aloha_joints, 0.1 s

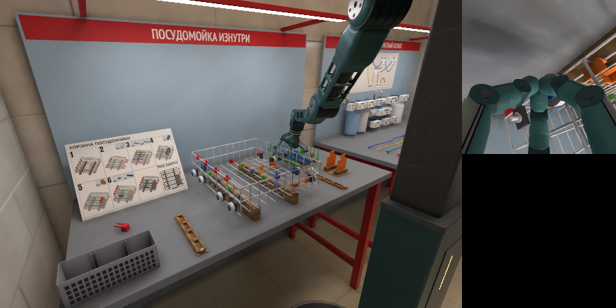R joints 27 34 46 3 -63 -119, 561 -154 76, 21 58 -79, -18 82 55, 0, tips 0 -8 153, 6 4 153, -5 3 153. Torso joints 828. Base. Camera -267 595 505, 82 -47 -34, -51 -86 -4
[0.479, 0.596, 0.797, 0.049, -1.101, -2.082, 0.00, 0.000, -0.008, 0.153, 0.006, 0.004, 0.153, -0.005, 0.003, 0.153, 0.828, 0.000, 0.000, 0.000]

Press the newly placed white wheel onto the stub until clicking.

[0.501, 0.649, 0.685, 0.079, -1.058, -2.123, 0.00, 0.000, -0.007, 0.151, 0.004, 0.003, 0.150, -0.003, 0.002, 0.150, 0.828, 0.000, 0.000, 0.006]
